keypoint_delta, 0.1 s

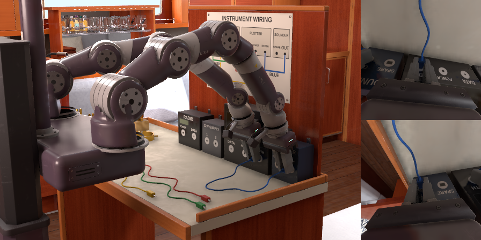R 310 498 1498, 26 94 20, -59 -1 81, 16. L 229 496 1610, 27 94 19, -58 0 81, 16. Base. Camera 1398, 0 23 97, 100 1 0

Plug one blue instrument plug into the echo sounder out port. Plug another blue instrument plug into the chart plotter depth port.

R510500507494498517513498491 L509501507514498489496498515
